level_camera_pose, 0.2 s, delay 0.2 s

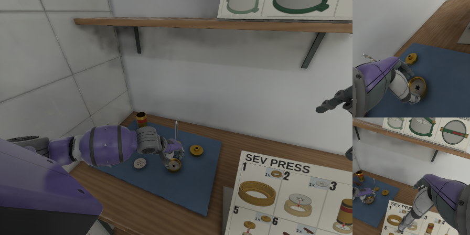R 256 147 176, -31 94 13, 38 0 92, 72, tips 15 -12 123, 15 106 124, 6 44 75, -10 40 66. L -11 524 393, 0 100 0, -67 1 -74, 55, tips 15 -11 125, 24 -81 126, 6 -81 125, -10 -41 62. Base. Camera 572, 0 59 80, 100 0 0
R564537294469594513538500592072t500500500i500500500m500500500r500500500 L497631348500600500433501426055t500500500i500500500m500500500r500500500 B500500500

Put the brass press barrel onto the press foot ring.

L497627348500600500433500426071t500508500i500491500m500492500r500500502
